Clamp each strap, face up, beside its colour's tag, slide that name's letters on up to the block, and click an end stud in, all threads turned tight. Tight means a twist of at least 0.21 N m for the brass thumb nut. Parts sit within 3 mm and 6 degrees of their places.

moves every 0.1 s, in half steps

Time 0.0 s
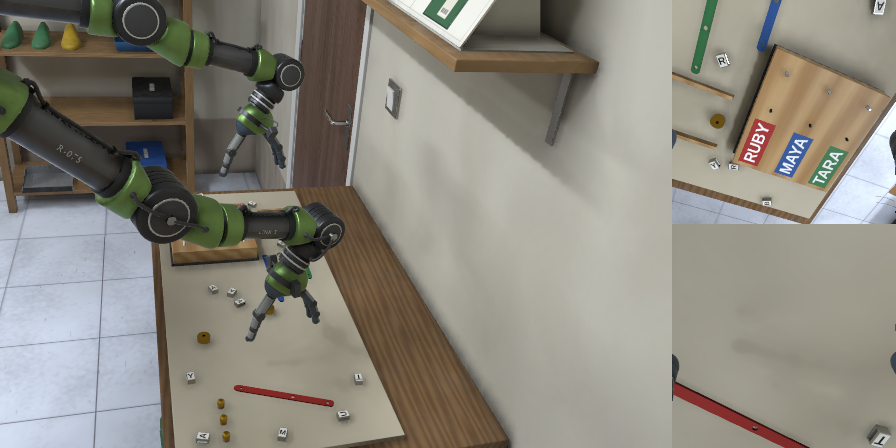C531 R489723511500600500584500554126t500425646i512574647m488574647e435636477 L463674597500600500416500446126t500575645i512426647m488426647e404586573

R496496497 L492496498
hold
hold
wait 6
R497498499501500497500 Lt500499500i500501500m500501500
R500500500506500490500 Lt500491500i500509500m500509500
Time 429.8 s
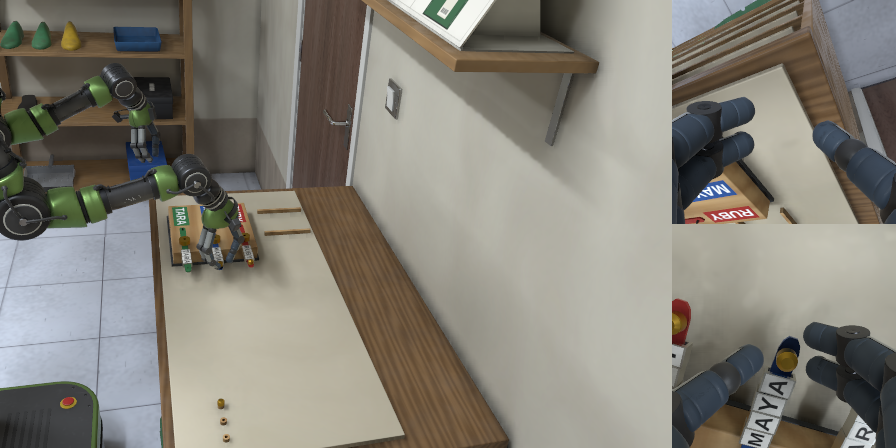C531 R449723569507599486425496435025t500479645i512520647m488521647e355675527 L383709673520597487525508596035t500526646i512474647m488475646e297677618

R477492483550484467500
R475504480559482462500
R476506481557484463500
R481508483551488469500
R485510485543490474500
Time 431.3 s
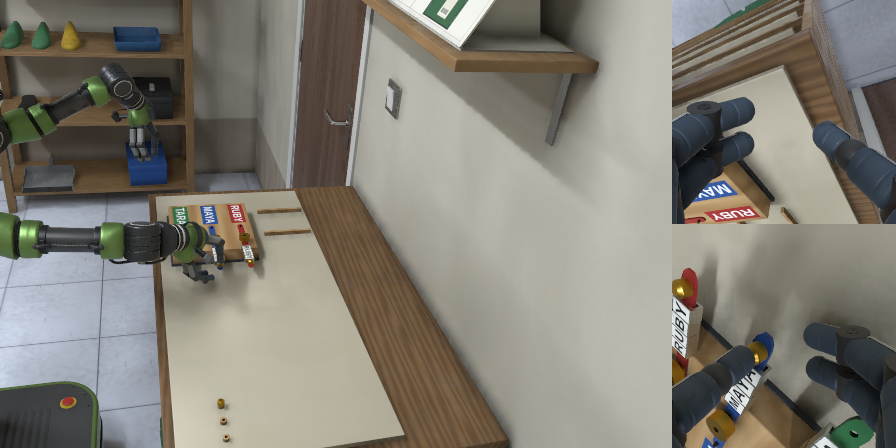C531 R444728565538583541444556438030t500473645i512520647m488521647e330677516 L382709673521597487525508596035t500526646i512474647m488475646e297677618

Rt500508500
Rt500509500
Rt500510500
Rt500511500
R499520503t500512500
R499504503t500513499
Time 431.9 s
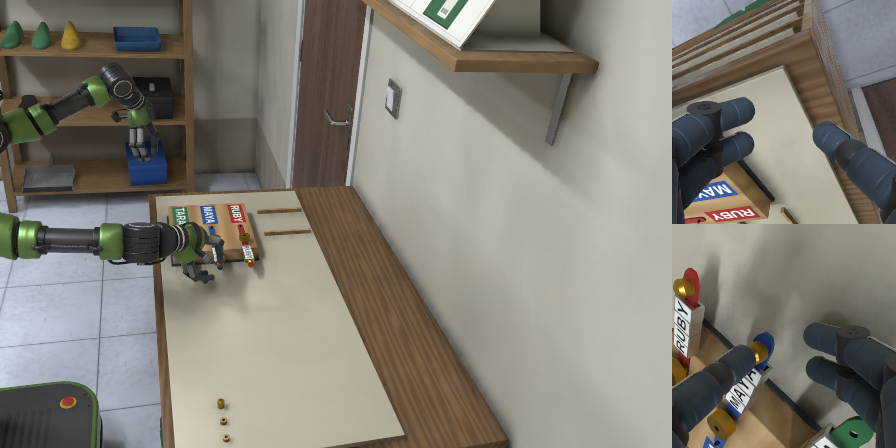C531 R444728565539583541445556439029t500474646i512520647m488521647e330678516 L382709673521597487525508596035t500526646i512474647m488475646e297677618

R500490504491500509500t500513499
R504478507484502513500t500512498
R508476510475506516500
R509478511466510521500t500508497
R511482512456512527500t500502499
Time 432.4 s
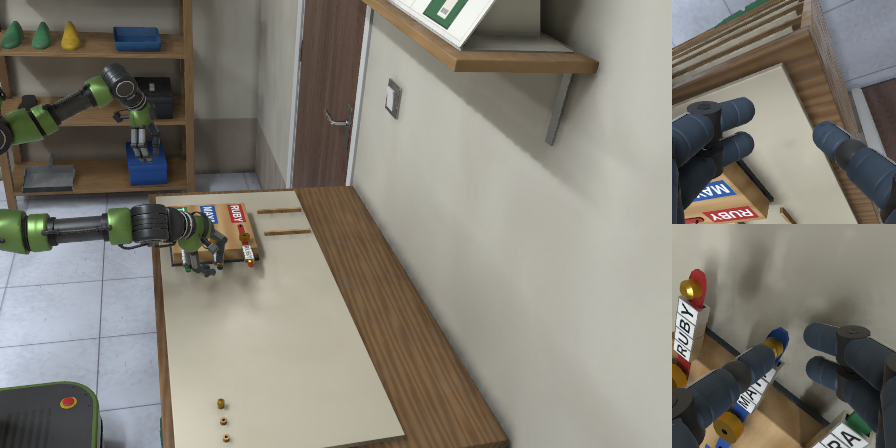C531 R445725567532590530439543434017t500487645i512520647m488521647e333678516 L383709673520597487525508596035t500526646i512474647m488475646e297677619

R517482514447516532500t500494501
R520488516440518536500t500491501
R522494515439520538500
R518504513451518532500
R510516506470512519500
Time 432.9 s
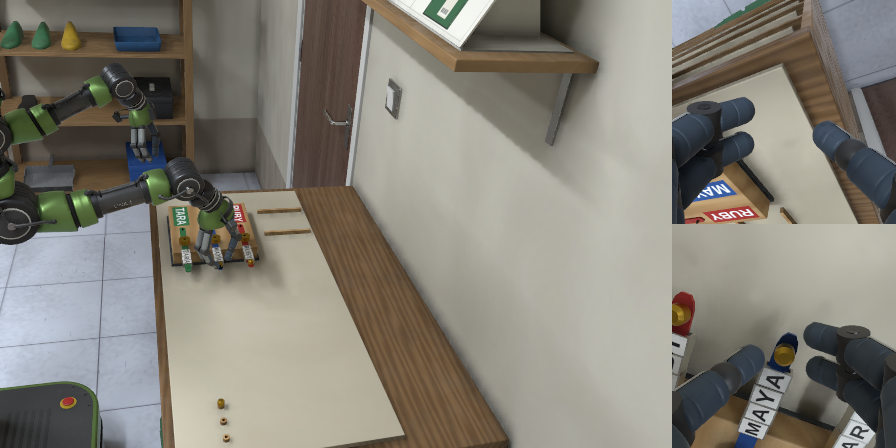C531 R449723569508599489425499434024t500479645i512520647m488521647e353675526 L383709673520597487525508596035t500526646i512474647m488475646e297677618

R500520500
hold
hold
hold
hold
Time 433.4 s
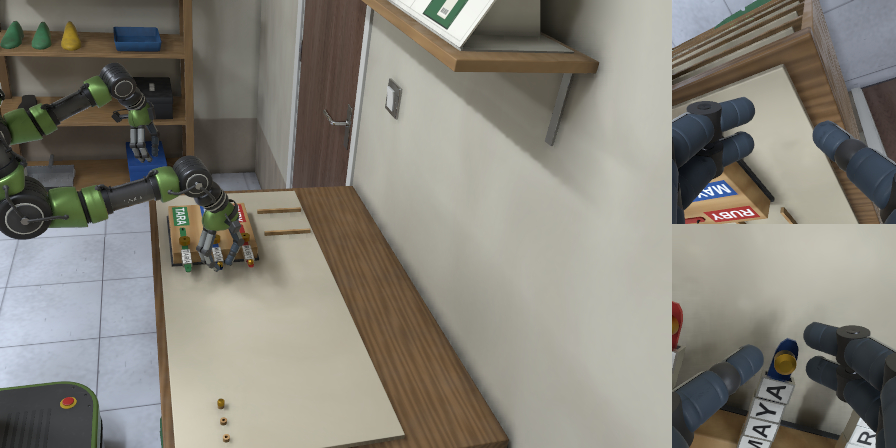C531 R449726569505598483424492436025t500479645i512520647m488521647e356674528 L383709673520597487525508596035t500526646i512474647m488475646e297677618

hold
R500500500
hold
Rt500508500i500495500m500491500
Rt500510500m500490500
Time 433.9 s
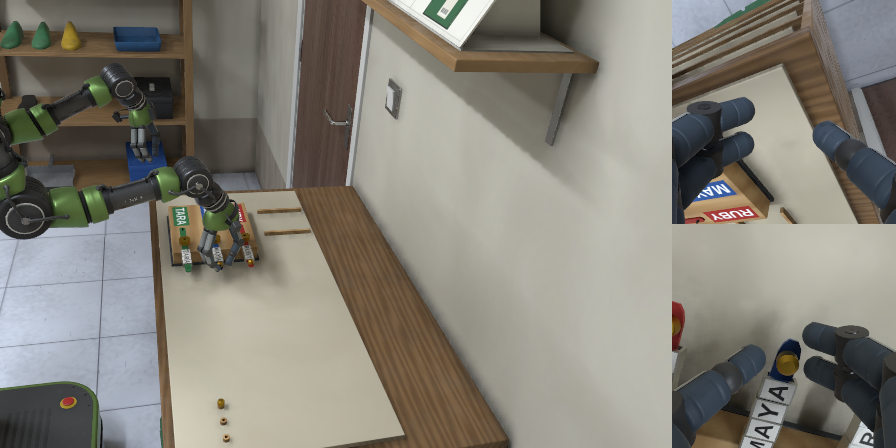C531 R449726569505598483424492436019t500482645i512518647m488517647e356674528 L383709673520597487525508596035t500526646i512474647m488475646e297677618

Rt500505500i500494500m500494500
Rt500504500i500494500
Ri500494500m500500499
Rt500503499i500498499m500496499
Rt500504498i500499498m500494498
Rt500502499i500501499m500495499
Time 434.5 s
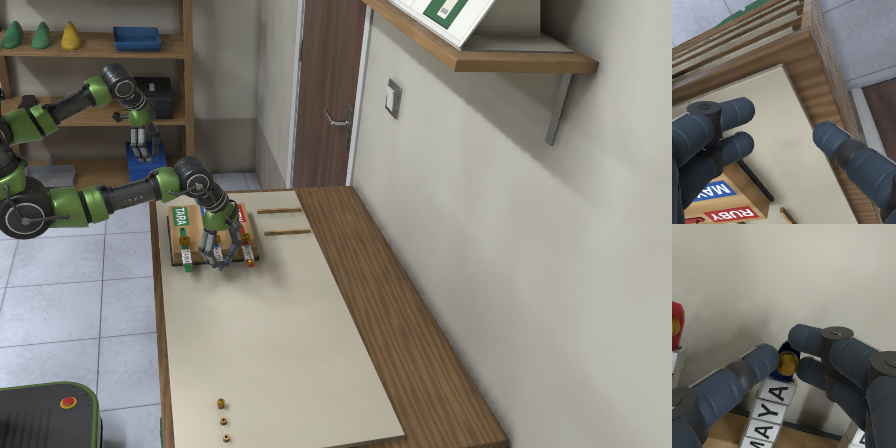C531 R449726569505598483424492436008t500488645i512512645m488514647e356674528 L383709673520597487525508596035t500526646i512474647m488475646e297677618

R499498498t500503499i500500499m500494498
hold
R499496498i500499500
R500494500
hold
R500494500
Rt500503499m500493498
Rt500504499i500499500
Rm500492497
Rt500505498i500498499m500491497
Rt500503499i500499500m500493498
Rt500501499m500498499
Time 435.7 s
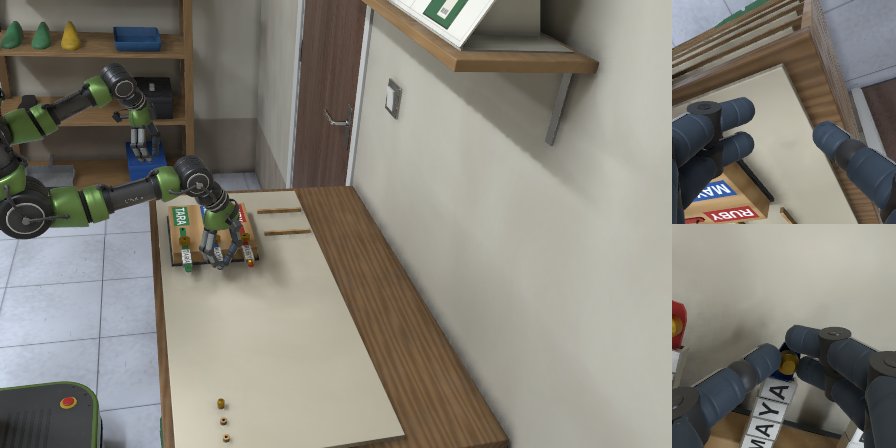C531 R449726569505598483424492436006t500489645i512509645m488514648e356674528 L383709673520597487525508596035t500526646i512474647m488475646e297677618

Rt500499500i500502500m500501500
Rt500497500i500503500m500502500
Rt500496500i500505500m500503499
Rt500495500i500506500m500504499
Rt500492500i500507501m500505499
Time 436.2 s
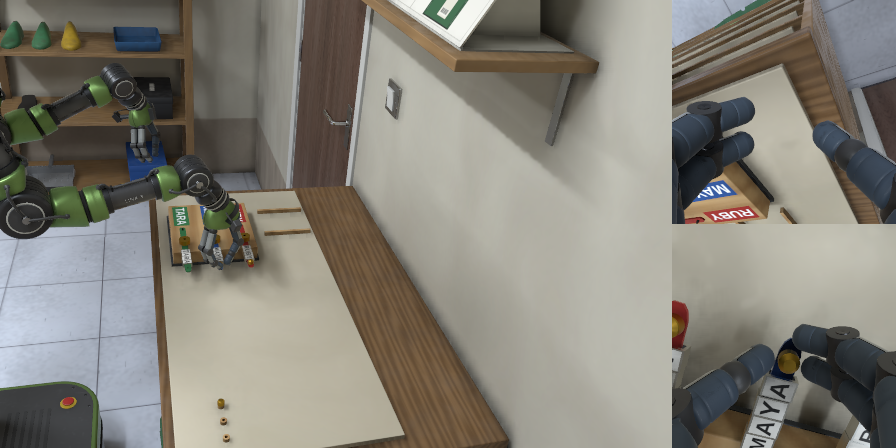C531 R449725569505598483424493436015t500485645i512515645m488518647e356674528 L383709673520597487525508596035t500526646i512474647m488475646e297677618

Ri500506501
Rt500495501m500502500
hold
Ri500502501
hold
R498496497
R499482489
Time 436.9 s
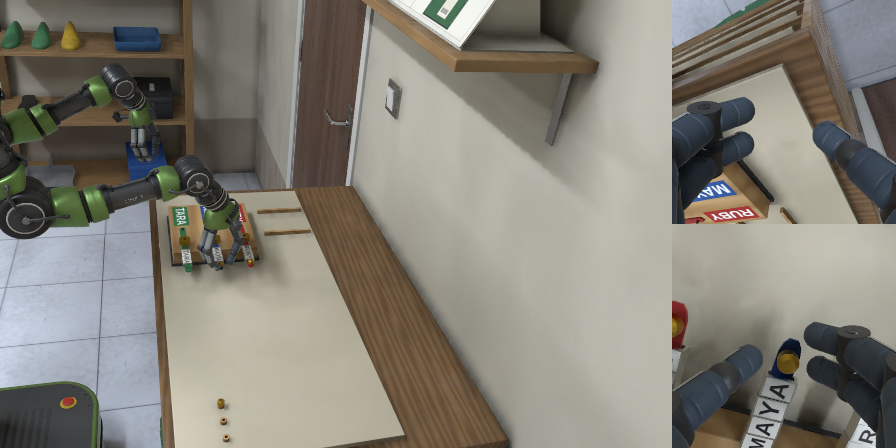C531 R449725569505598483424492436026t500478646i512521647m488521647e356674528 L383709673520597487525508596035t500526646i512474647m488475646e297677618

R502468474500504500500
R508468436500510500500
R514482394500516500500
R518496360500520500500
R520504342500522500500
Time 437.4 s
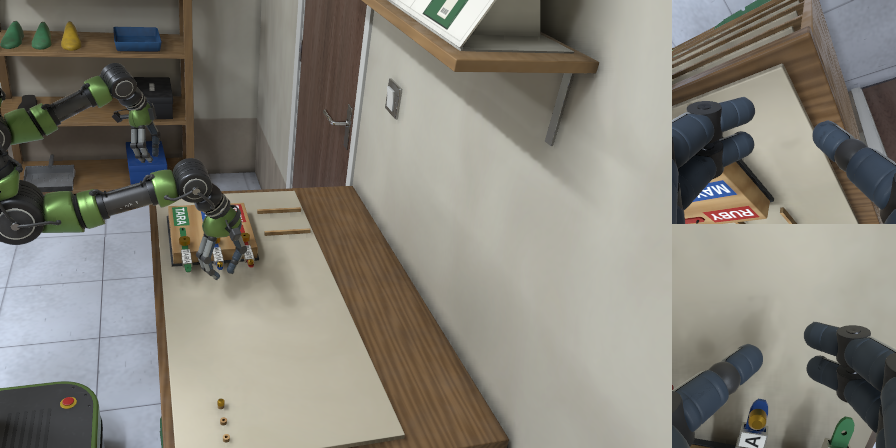C531 R452721551503599483418493443026t500478646i512521647m488521647e355675524 L383709673520597487525508596035t500526646i512474647m488475646e297677618

R522508334500524500500
R524508333500524500500
R524510333499524498500
R522510334497524499500
R522510334497524499500
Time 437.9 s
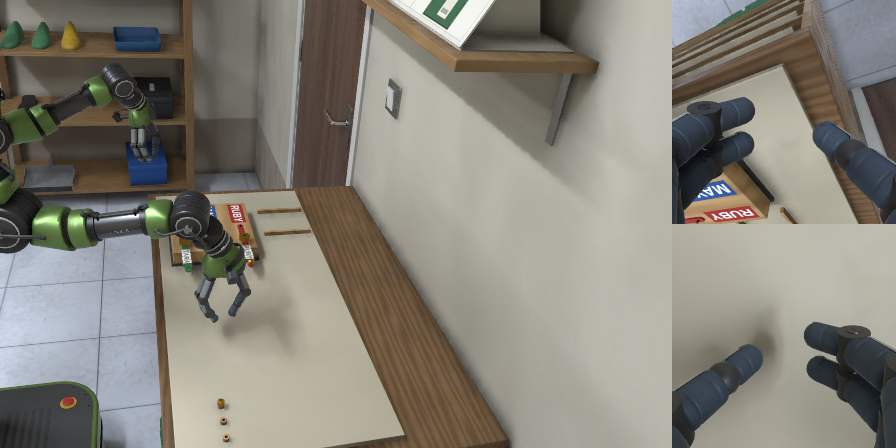C531 R457723516500599483409493458026t500478646i512521647m488521647e355675517 L383709673520597487525508596035t500526646i512474647m488475646e297677618

R521508333498526501500
R521508333500526500500
R522508334500524500500
R522508341499522498500
R519508357497520499500
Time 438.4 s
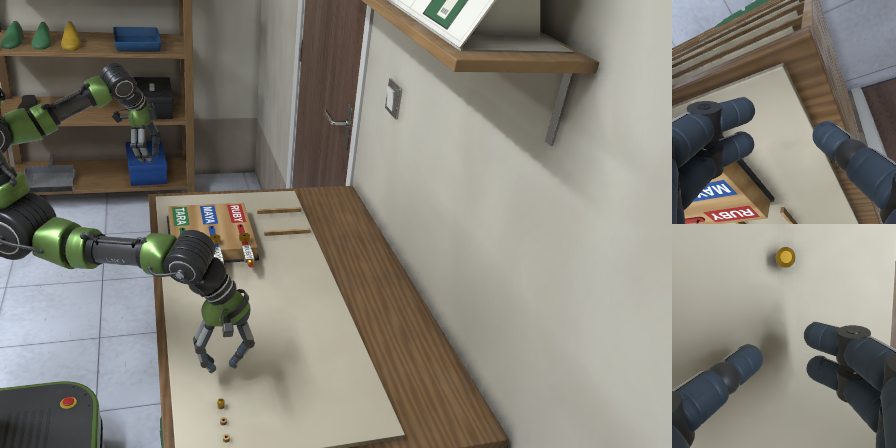C531 R462726481497599484403493475026t500478646i512521647m488521647e363673509 L383709673520597487525508596035t500526646i512474647m488475646e297677618

R513504388497516499500
R509502422497512499500
R505500456
hold
R500498496500502500500
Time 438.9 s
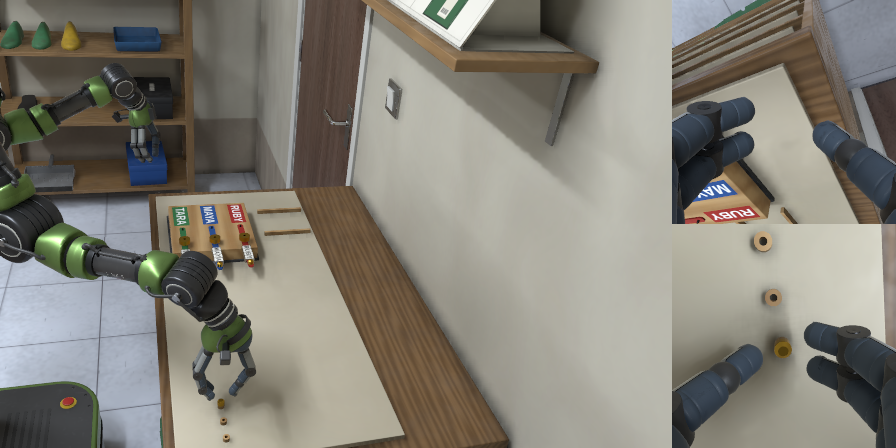C531 R464727467496598483402493482026t500478646i512521647m488521647e368670504 L383709672520597487525508596035t500526646i512474647m488475646e297677618

R498496501
hold
hold
R497520502
R496540505
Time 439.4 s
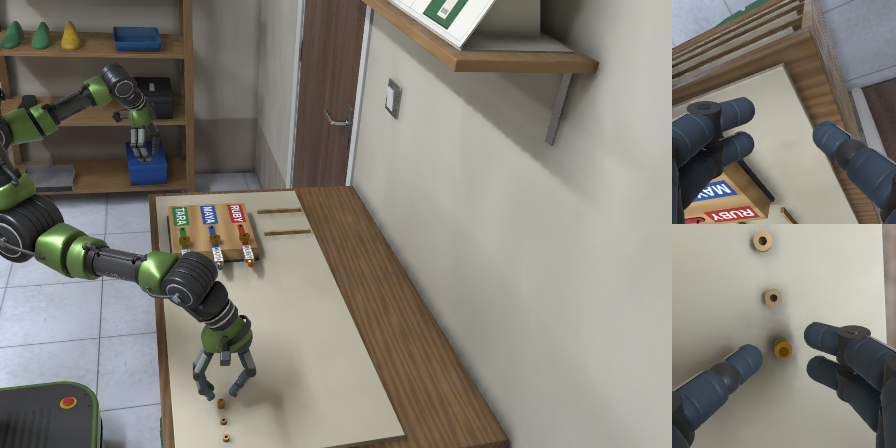C531 R464728467495599483402492482026t500478646i512521647m488521647e368670504 L383709672520597487525508596035t500526646i512474647m488475646e297677618

R496552505
R497544504
R498526501
hold
hold
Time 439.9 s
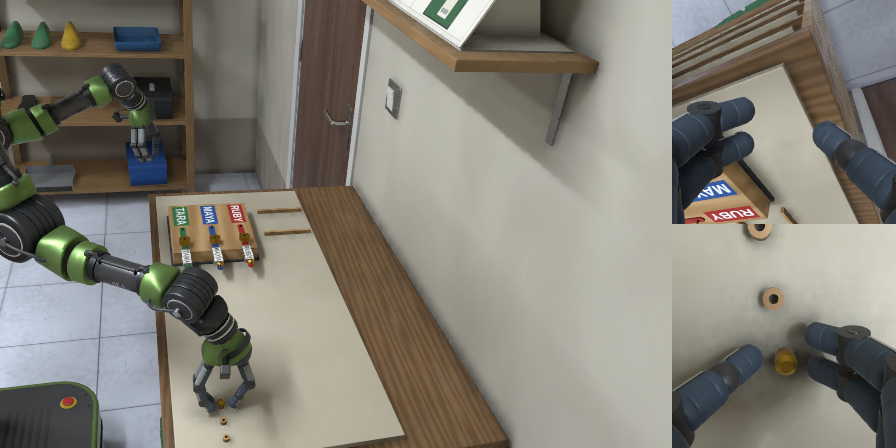C531 R464735468495599483402492482026t500478646i512521647m488521647e368670504 L383709672520597487525508596035t500526646i512474647m488475646e297677618

hold
hold
hold
R497498502
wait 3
R498498501t500505500i500495500m500495500
Rt500506500i500494500m500489500
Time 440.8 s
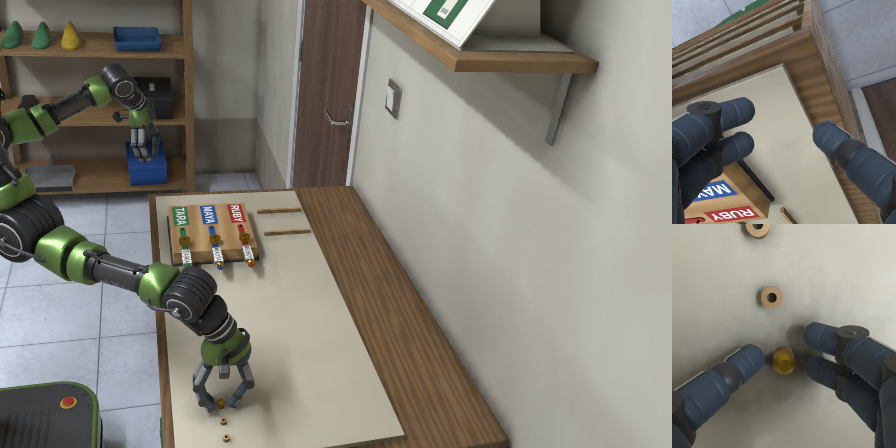C531 R464735468495599483402492482021t500480646i512519647m488519647e368670504 L383709672520597487525508596035t500526646i512474647m488475646e297677618

Rt500506500i500494500m500494500
Rt500506500i500494500m500494500
Rt500502499i500498499m500498499
Rt500505498i500496498m500495498
R497494502t500505498m500495498
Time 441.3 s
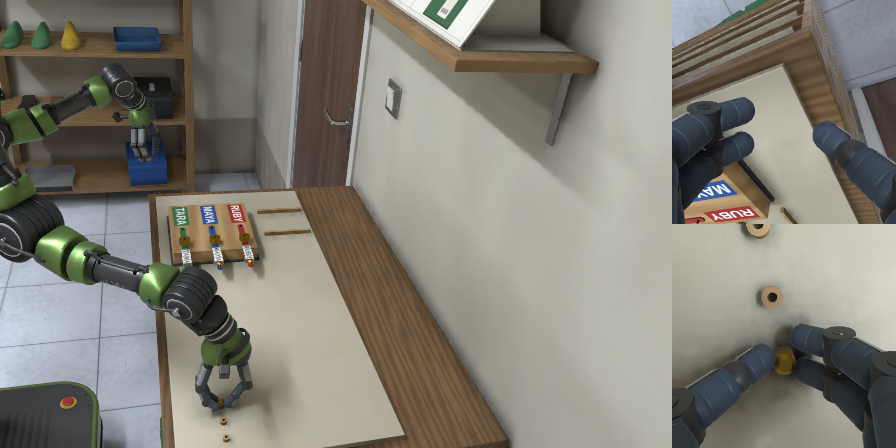C531 R464735468495599483402492482008t500487645i512512646m488512646e368670504 L383709672520597487525508596035t500526646i512474647m488475646e297677618

R494480510500498500500
R490464524500496500500t500503499i500498500
R477458558500490500500m500495499
R463464598500484500500
R450476633500480500500
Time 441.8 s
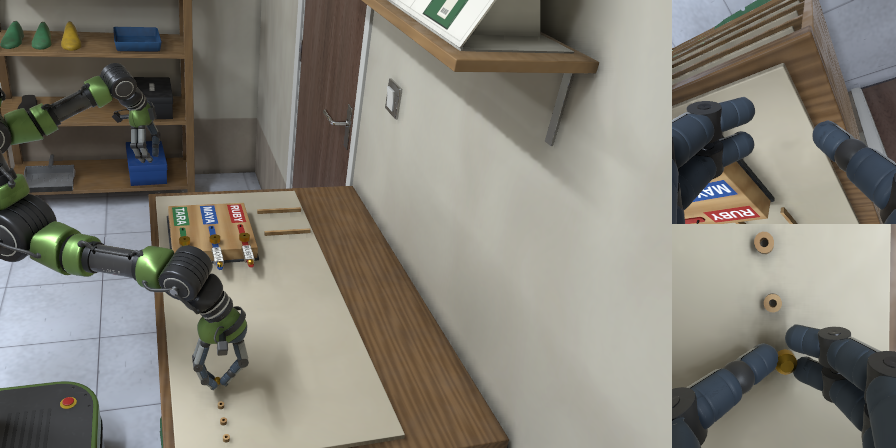C531 R460729479497598483403493476006t500488645i512510645m488512647e363672507 L383709672520597487525508596035t500526646i512474647m488475646e297677618

R444482650500478500500
R441484657500476500500
R442484658500476500500
R440486659501476502500
R442486658501476502500
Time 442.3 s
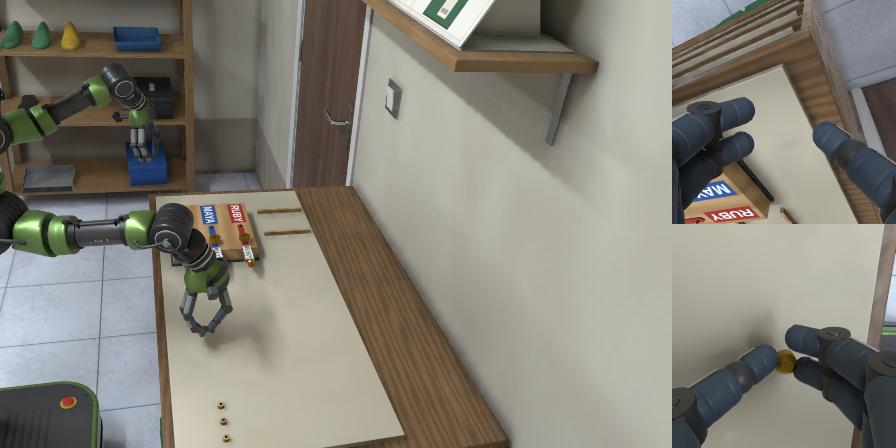C531 R448726512500598482409492460006t500488645i512509645m488512647e347677516 L383709673520597487525508596035t500526646i512474647m488475646e297677618

R442486658503476501500
R442486658503474501500
R440486659502474499500
R442486658502476499500
R444486650503478501500
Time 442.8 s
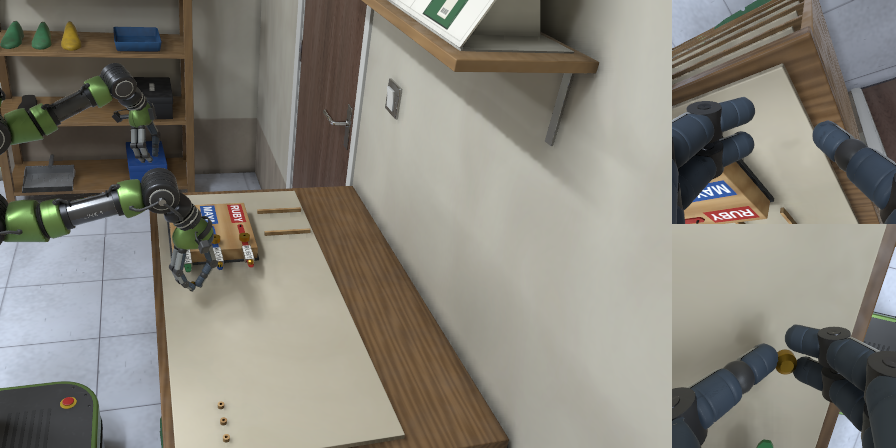C531 R436723546503598482418493444006t500488645i512509645m488512647e339677518 L383709673520597487525508596035t500526646i512474647m488475646e297677618

R449486638501480502500
R460488609501482502500
R471492576
R484496541503494501500
hold
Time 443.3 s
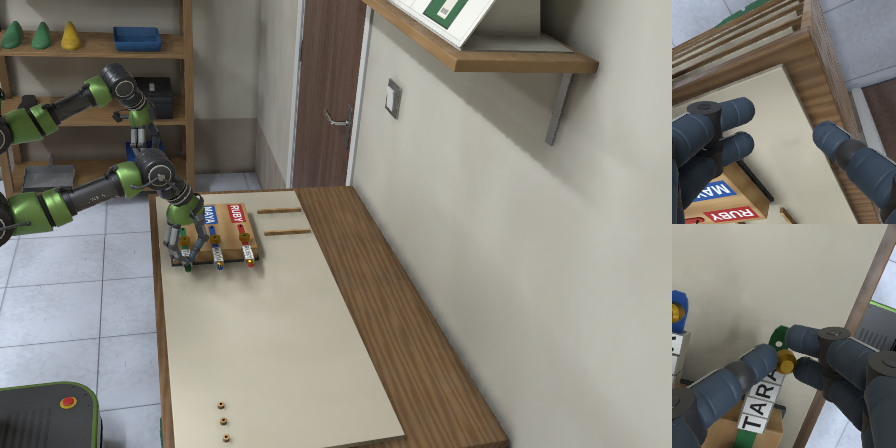C531 R429721565504598483424492436006t500488645i512509645m488512647e340677520 L383709673520597487525508596035t500526646i512474647m488475646e297677618

hold
Rt500502500m500494498
hold
hold
hold
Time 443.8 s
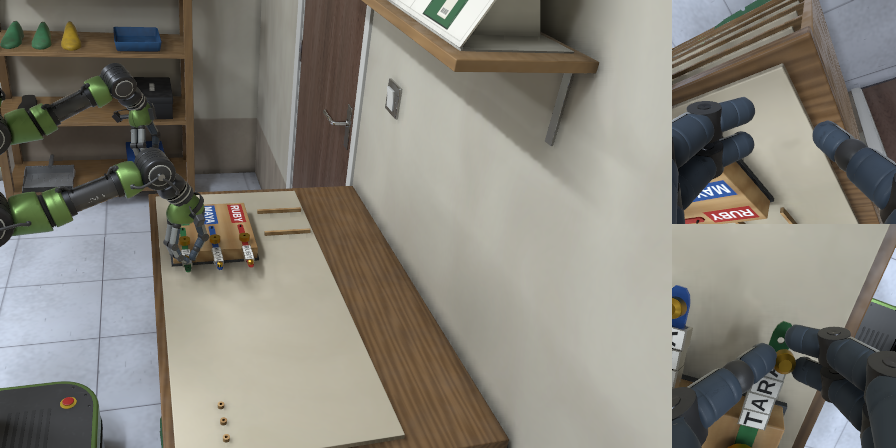C531 R429721566504599484424493436007t500487646i512509645m488511647e340677520 L383709673520597487525508596035t500526646i512474647m488475646e297677618

hold
R498500497
hold
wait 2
R503506496
R507514492
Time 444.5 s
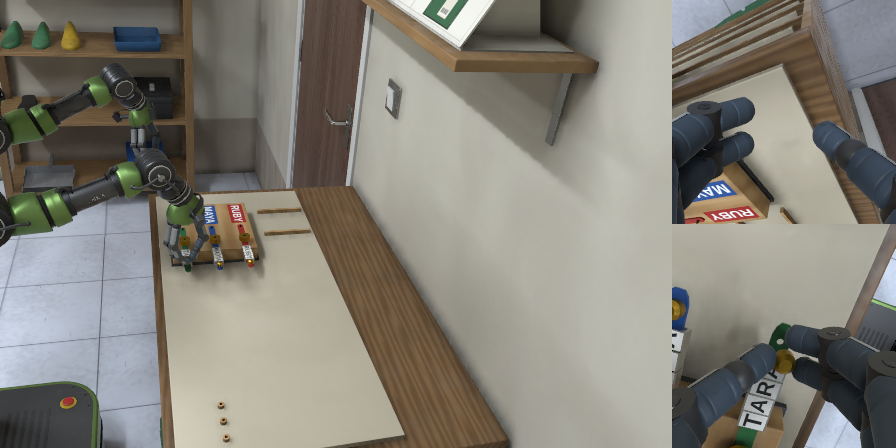C531 R429721565504599484424493436007t500487646i512509645m488511647e340677520 L383709673520597487525508596035t500526646i512474647m488475646e297677618

R507518492
R503518494
R501514497
R497512499
R497508499
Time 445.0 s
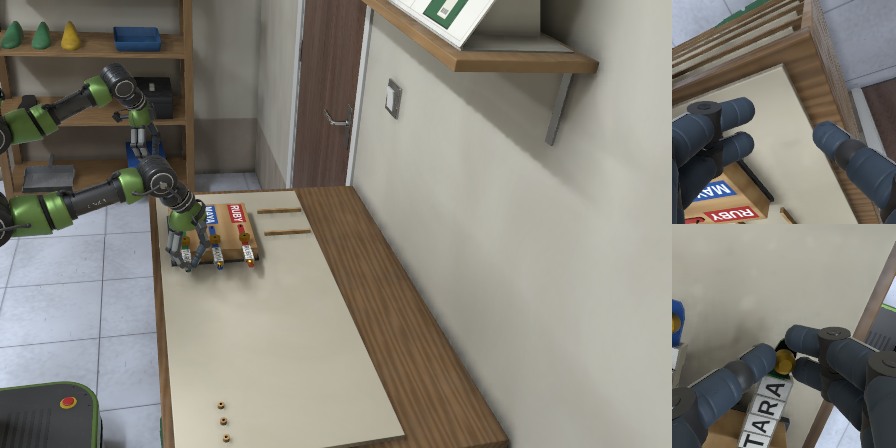C531 R431725564504599484424493436007t500487646i512509645m488511647e340677520 L383709673520597487525508596035t500526646i512474647m488475646e297677618

hold
hold
hold
Rm500496498
Rt500501500m500499500
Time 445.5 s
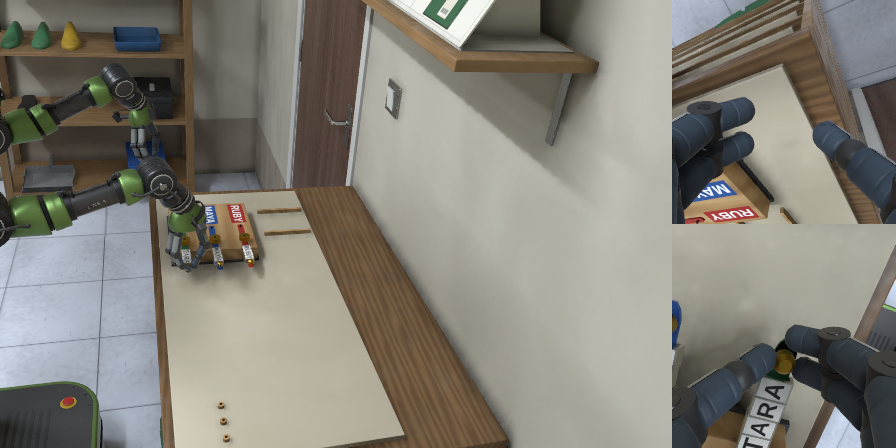C531 R431726564504599484424492436007t500487646i512509645m488511647e340677520 L383709673520597487525508596035t500526646i512474647m488475646e297677618

Rt500499500i500501500m500501500
Rt500498500i500503500m500502500
Rt500496500i500504500m500503500
Rt500495500i500505500m500504500
Rt500494500i500507501m500508500
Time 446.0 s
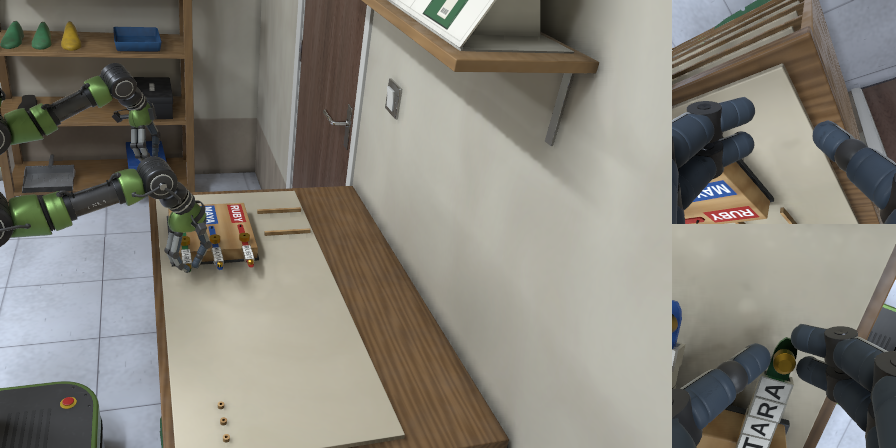C531 R431726564504599484424493436016t500482646i512514645m488515647e340677520 L383709673520597487525508596035t500526646i512474647m488475646e297677618

Ri500507501m500506500
hold
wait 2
Ri500501500
R497496499
R496482497504498495500
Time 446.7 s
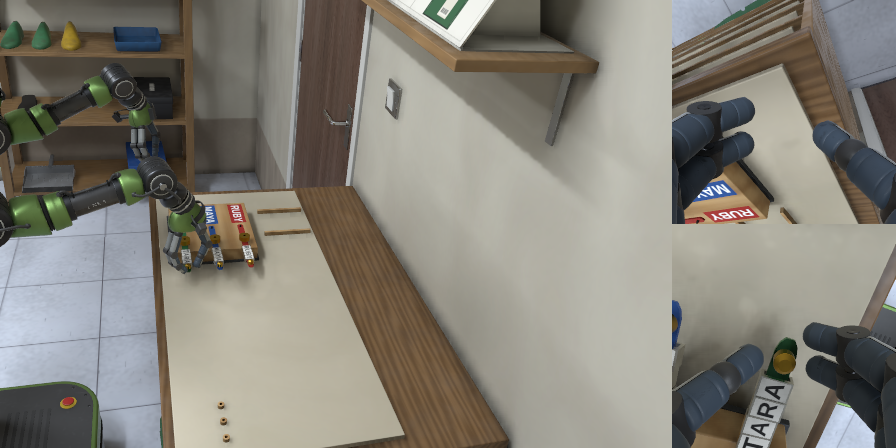C531 R431726564504599484424493436025t500479646i512520646m488520647e340677520 L383709673520597487525508596035t500526646i512474647m488475646e297677618

R494472497513494490500
R487478489533488477500
R480494484552484466500
R478504480557482463500
R480506481554486465500
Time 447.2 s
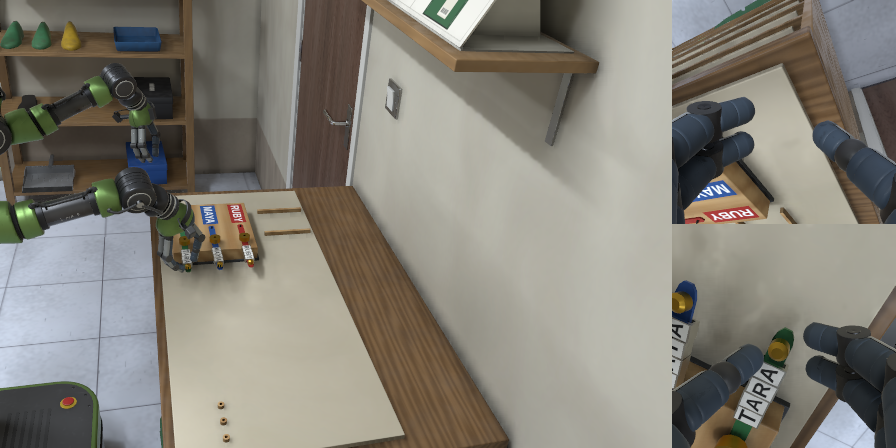C531 R428723563520598509431521431025t500479646i512520646m488520647e325677513 L383709673520597487525508596035t500526646i512474647m488475646e297677618

R486506483547488469500
R488510486541490475500
R492512490530492481500
R494516494523494487500
R495520496
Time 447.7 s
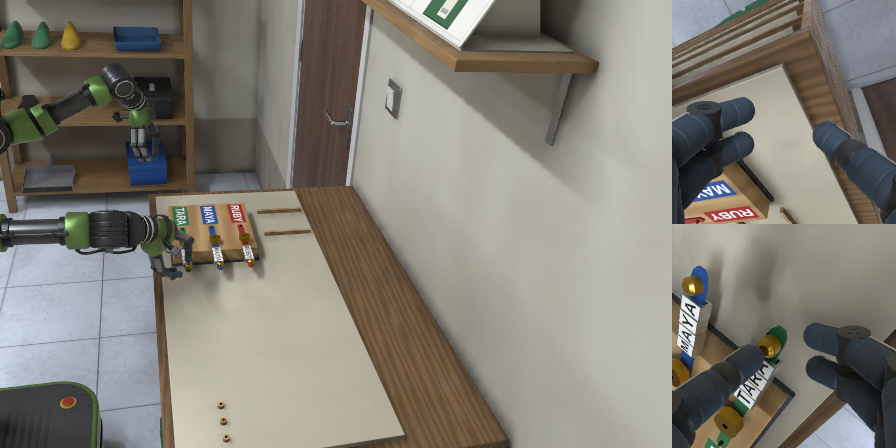C531 R426725561535586537442550436025t500479646i512520646m488521647e313675512 L383709673520597487525508596035t500526646i512474647m488475646e297677618

R496522497
R496524497502500499500
R496528497
R496534500
R496536500t500504499
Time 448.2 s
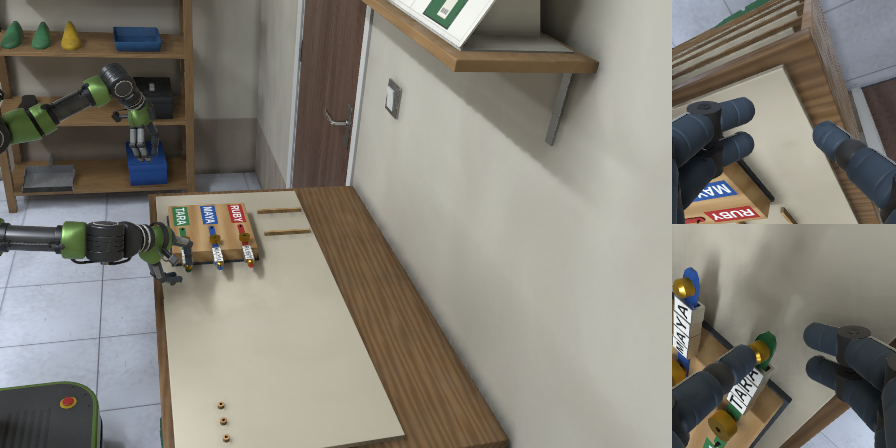C531 R426728561537584540443555438030t500474646i512520646m488521647e312675513 L382709673520597487525508596035t500526646i512474647m488475646e297677618

Rt500506499
R498532501t500508499
Rt500510499
Rt500512499
Rt500513499
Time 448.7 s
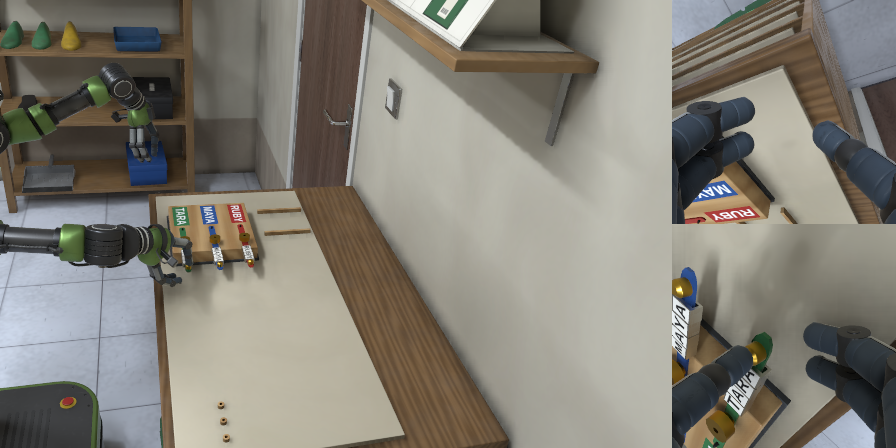C531 R426728561538583541444556439031t500473645i512520646m488521647e312675513 L382709673521597487525508596035t500526646i512474647m488475646e297677618

Rt500514499
R498524501t500514499
R499510503t500515499
R499496503t500516498
R502484503490500508500t500516498
R503478505485502510500
